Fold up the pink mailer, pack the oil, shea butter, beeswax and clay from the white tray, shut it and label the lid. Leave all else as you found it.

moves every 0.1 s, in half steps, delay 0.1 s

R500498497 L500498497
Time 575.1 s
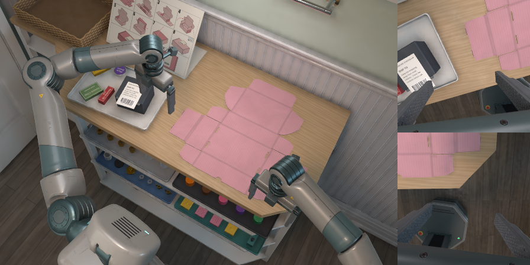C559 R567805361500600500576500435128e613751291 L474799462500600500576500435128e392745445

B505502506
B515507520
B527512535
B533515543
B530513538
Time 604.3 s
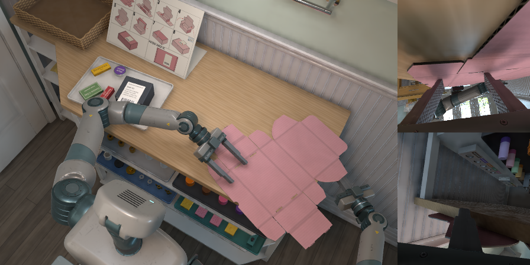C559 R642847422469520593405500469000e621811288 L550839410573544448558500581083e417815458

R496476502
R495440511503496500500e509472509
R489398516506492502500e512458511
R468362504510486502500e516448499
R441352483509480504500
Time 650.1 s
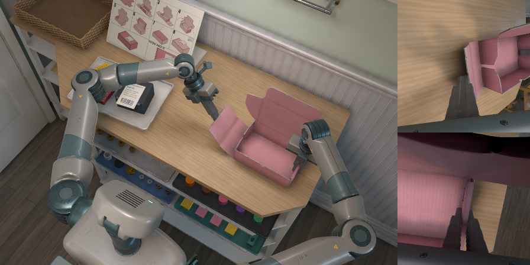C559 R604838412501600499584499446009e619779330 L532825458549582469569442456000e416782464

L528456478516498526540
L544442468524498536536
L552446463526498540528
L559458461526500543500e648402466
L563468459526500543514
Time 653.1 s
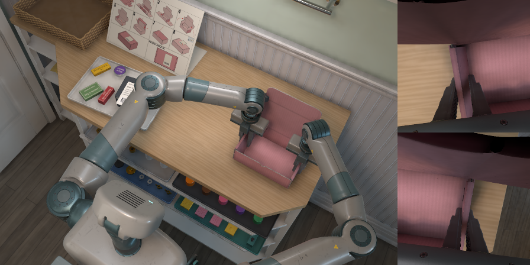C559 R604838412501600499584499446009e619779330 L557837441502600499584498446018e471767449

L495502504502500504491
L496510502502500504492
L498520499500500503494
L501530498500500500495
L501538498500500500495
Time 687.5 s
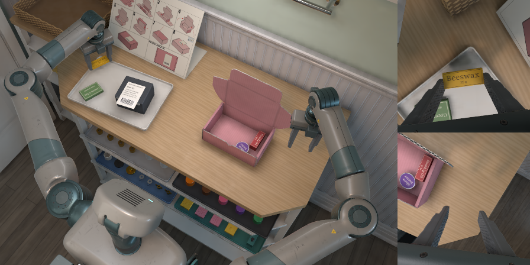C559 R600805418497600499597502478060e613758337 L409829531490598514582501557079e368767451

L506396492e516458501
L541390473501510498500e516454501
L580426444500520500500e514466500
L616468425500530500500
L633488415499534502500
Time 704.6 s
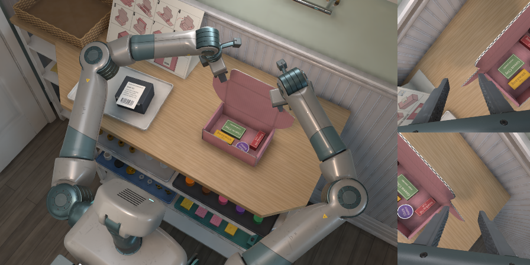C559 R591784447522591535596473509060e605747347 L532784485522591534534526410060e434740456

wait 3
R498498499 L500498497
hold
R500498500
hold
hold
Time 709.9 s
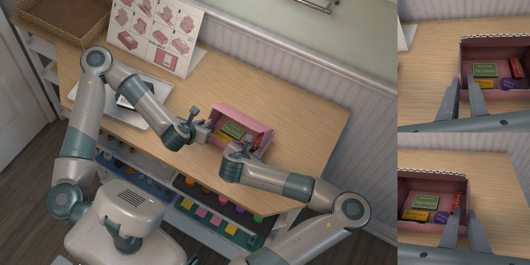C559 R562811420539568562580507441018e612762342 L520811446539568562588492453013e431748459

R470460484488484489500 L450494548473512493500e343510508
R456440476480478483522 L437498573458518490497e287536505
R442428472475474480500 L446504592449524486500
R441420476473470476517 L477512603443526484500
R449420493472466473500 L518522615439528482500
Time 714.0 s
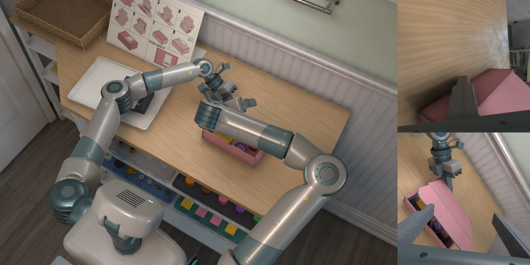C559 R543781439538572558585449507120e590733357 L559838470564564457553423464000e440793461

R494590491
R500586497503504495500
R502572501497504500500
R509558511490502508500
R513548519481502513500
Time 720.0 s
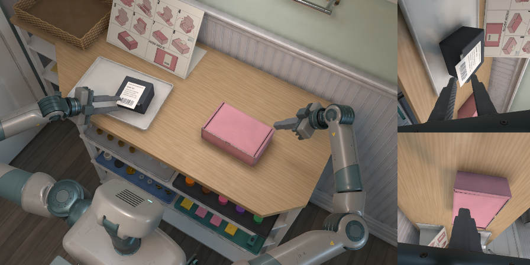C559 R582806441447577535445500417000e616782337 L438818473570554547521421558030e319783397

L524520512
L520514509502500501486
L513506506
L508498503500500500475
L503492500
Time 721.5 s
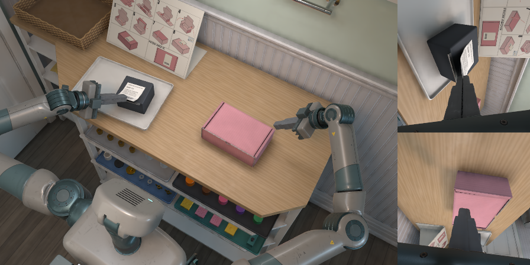C559 R582806441447577535445500417000e616782337 L442810476569556546522423560000e322781404

L498402486493500503500
L498428489
hold
hold
hold
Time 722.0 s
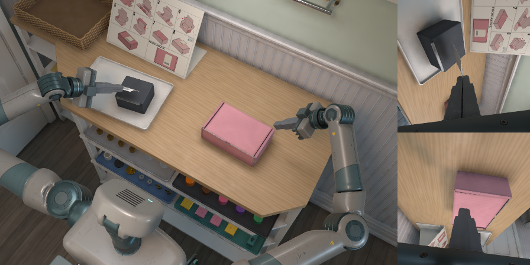C559 R582806441446577535445500417000e616782337 L442795474568559544523426563000e323781407

hold
hold
hold
hold
L501498498
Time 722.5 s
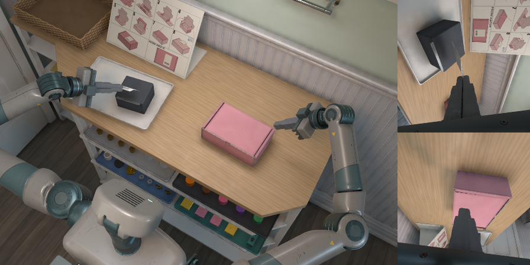C559 R582806441447577535445500417000e616782337 L442795474568558544523426563000e323781407

hold
hold
R498500499 L556500483500504500500
R497498498 L609502469500508500500
R497500498 L656504458500510500500
L668502454500510500500
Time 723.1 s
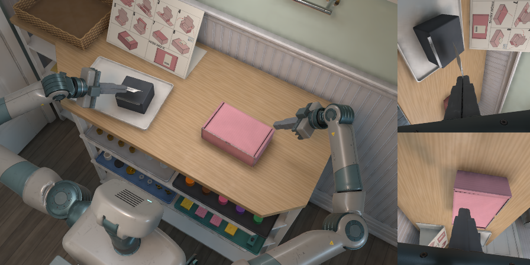C559 R581806441447577535445500417000e616782337 L452795471569559542524426563000e330777418

L670500452500510500500
L668498451501510498500
L667498453501510498500e652460625
L668498451501512498500
L667496453500512500500
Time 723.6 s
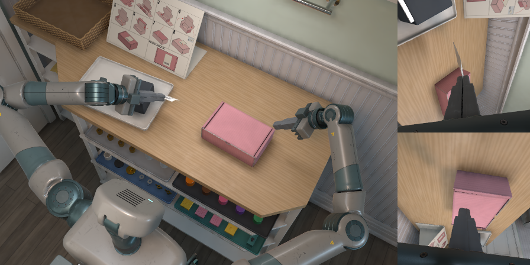C559 R581807441447577535445500417000e616782337 L487796462572559537529426561000e358768446

L667498453500512500500
L667498453501510498500e683474574
L667498453501510498500
L667500453501510498500
L666506455501510498500e680498533
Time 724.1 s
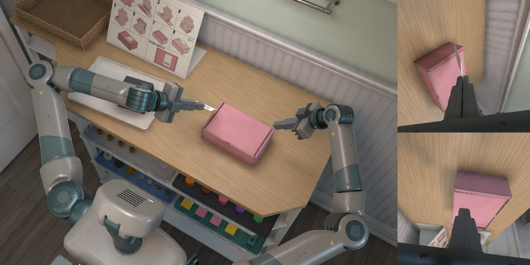C559 R581807441447577535445500417000e616782337 L522796453575559531534426558000e396763461

L664516453501510498500e676506520
L655522457501510498500e662510508
L609518469
hold
hold
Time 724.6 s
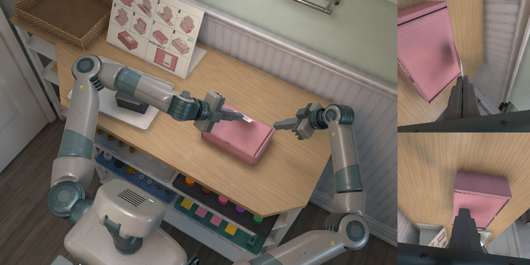C559 R582807441446577535445500417000e616782337 L553800445576559526537426556000e425764463

L497498500
R496496499
hold
hold
hold
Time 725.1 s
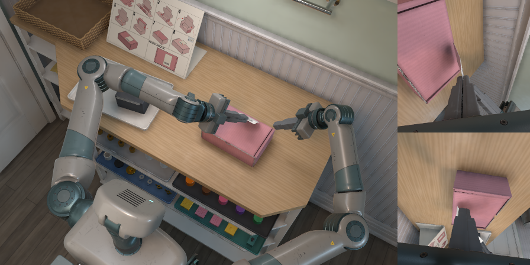C559 R581806441446577535445500417000e616782337 L554800445577558526537426556000e425764463

R497498500 L496496499
hold
R497498500
L497498500
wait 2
R451506529 L497516498
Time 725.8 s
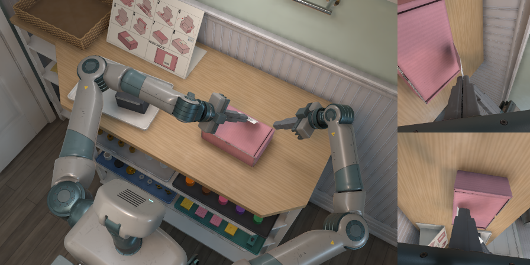C559 R581807441446577535445500417000e616782337 L553800445577558526537426556000e425764463

R406516561 L496534495
R368538584 L487546484
R370552585 L478548475
R407544557 L476546468
R451524529 L480544469
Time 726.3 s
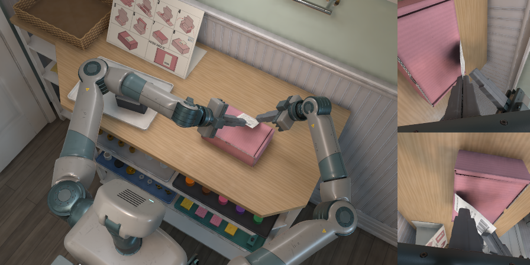C559 R562813455446577534445499416000e608786351 L551807443577558526537426556000e425770464

L487542474
L490540479e502528501
L491538484
R500502497 L492534490
R500520497 L495524494
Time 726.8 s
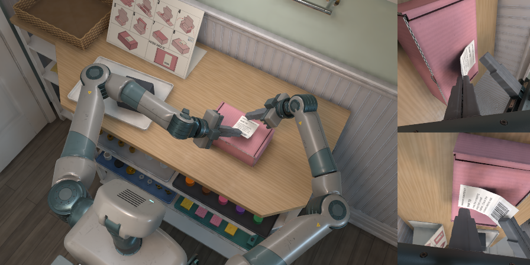C559 R558815457446577535445500417000e607786352 L549816438577558527537426556000e425776464

R500540497
R500546497
R498538499 L498498496500500500513
R498522499 L498496496
L496490495
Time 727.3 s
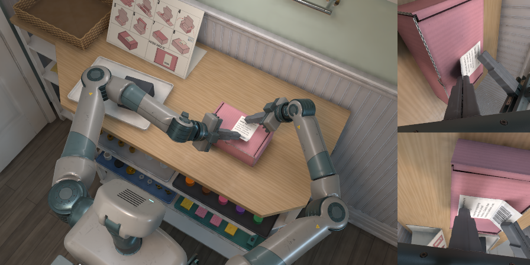C559 R559821457446577535445500417000e607790351 L549819438577558527537426556013e425778464

L488474479
R498510499 L482462473500498503500
L494468488510482514500
L513482516518464530500e619426480
L529494539526448540500e664414463
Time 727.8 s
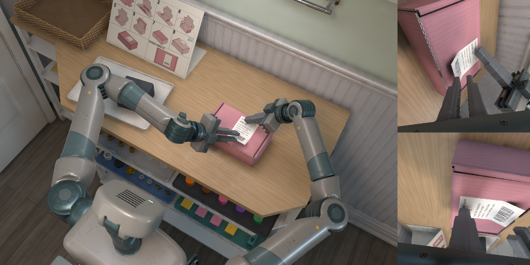C559 R558822457446576536445500417000e607791351 L547814435574560531537426556013e432771463

L533500550529444542487
L539518559525452534500
L542538566517466524500
L532550556510480514500
L518546534
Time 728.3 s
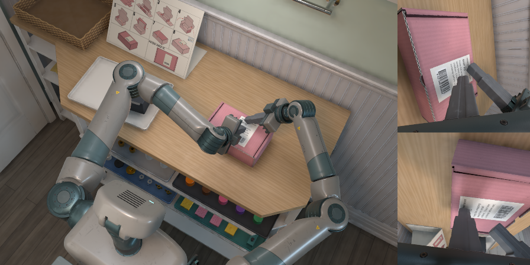C559 R558822457446576536445500417000e607791351 L555817446543567560537426556000e459763455

L494532498
L477516470
L465508452
L461508444
L461508441
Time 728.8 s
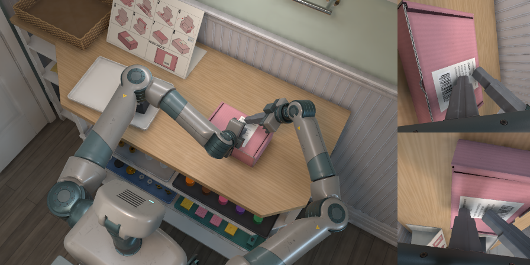C559 R558822457446576536445500417000e607791351 L553822444541566563536425555000e461765455

R498510499 L462508442e509498497
R496508495 L469508457
R492508490
R478506468
R465508452
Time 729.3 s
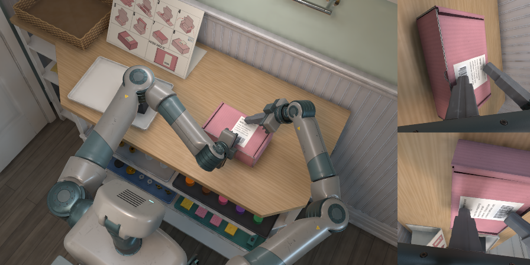C559 R558822456446576536445500417000e608791350 L548822436541566563536425555000e462765454

R467508453 L498506496
hold
R488506486497498500500
R492506494
hold
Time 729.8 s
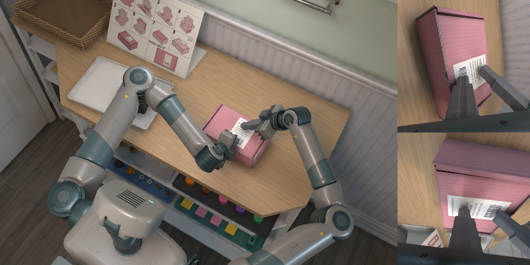C559 R554822450447577536445501417000e610792346 L547822435541566563537425555000e462765454

hold
R495480497 L500480500
R501456496497500500520 L497456505497500500520
R527430482 L472430522
R558418465500500500524 L441418542500500500540
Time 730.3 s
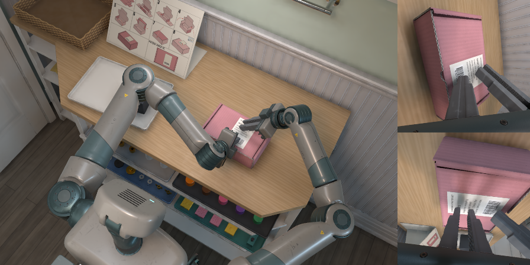C559 R555817449446577535445499417020e610789346 L547817437540567562537426556020e460761454

R583416451 L420418559
R593418448500500500520 L413418566500500500520
R595418447e524452458 L413420569
R589424450 L415424565500500500500
R562444463 L439446545
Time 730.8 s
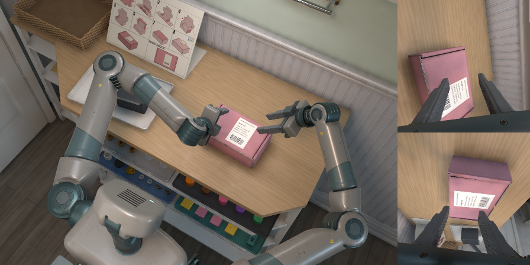C559 R574800439446577535445500417060e616779336 L530801450541567562537426556060e435752459

R532470478
L488490506
Le496494499
hold
hold
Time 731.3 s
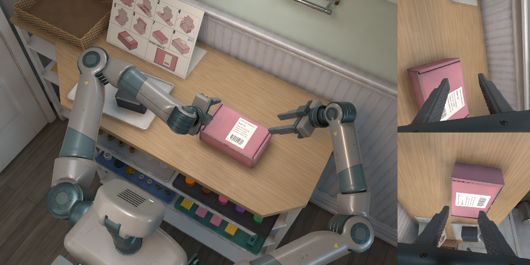C559 R578796437446577535445499417060e617777334 L526797453541567562537426556060e429750460

hold
hold
hold
hold
hold
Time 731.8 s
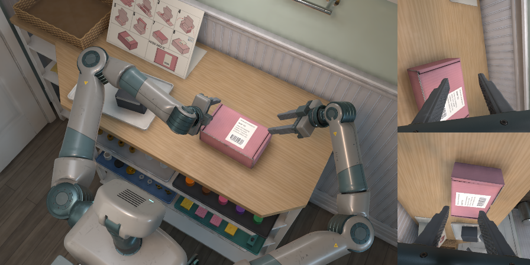C559 R578796437446577535445500417060e617777334 L526797453540567562537426556060e429750460

hold
hold
hold
hold
hold
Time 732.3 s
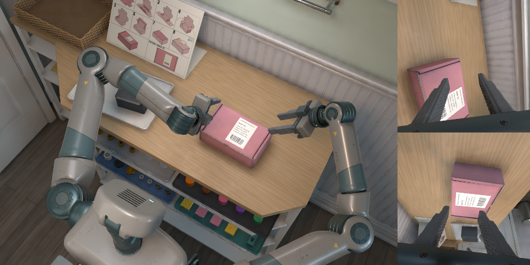C559 R578796437446577535445500417060e617777334 L526797453540567562537426556060e429750460

done
